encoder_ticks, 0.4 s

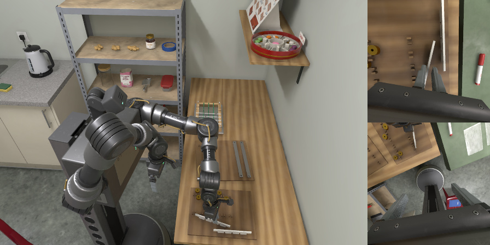R joints 154 2 -115 134 -29 32 -134, 289 -41 331, 0 0 -100, 0 -100 0, 110. L joints 89 -3 -109 82 -69 -10 -12, 547 -10 55, 21 -2 -98, -12 -99 0, 15. Torso joints 740. Base. Camera 577 -700 1268, -20 73 -66, 97 25 -1
3802,2070,738,3577,1720,2415,523,110,3062,2018,809,2977,1266,1932,1910,15,740,0,0,2048

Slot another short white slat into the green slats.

3803,2072,739,3576,1720,2418,523,110,3044,2013,788,2960,1291,1923,1899,15,739,0,0,2048
